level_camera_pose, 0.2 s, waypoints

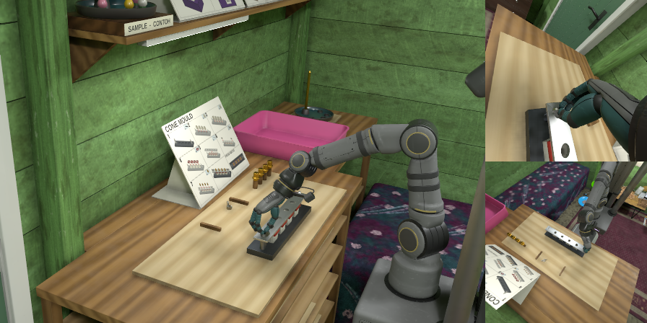R 103 764 1310, 1 100 0, -95 1 -31, 2, tips 13 36 101, 17 49 103, 3 52 103. Base. Camera 854, 2 39 92, 100 -5 0
R526691578501600500405501469002t500500500i500500500m500500500 B500500500

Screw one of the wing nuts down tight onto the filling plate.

R525691577501600499400501506000t501497501i501499500m500500501
